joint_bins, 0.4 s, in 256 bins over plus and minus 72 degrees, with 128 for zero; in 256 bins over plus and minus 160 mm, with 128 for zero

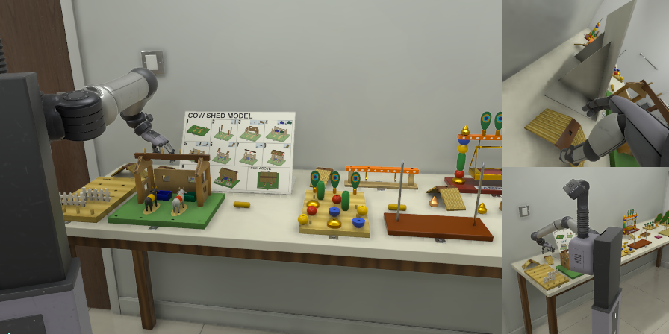R joints 104 34 42 64 -84 -91 160, 536 -346 864, 13 -12 -98, -69 -72 0, 67, tips 12 0 104, 20 79 105, 5 79 105, -9 34 55. Torso joints 751. Base. Camera -932 -323 1296, 92 -22 -32, -24 -97 -3

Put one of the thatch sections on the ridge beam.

126 127 128 127 128 130 129 211 128 128 128 128 128 128 128 128 128 128 128 128 128 128 128 128
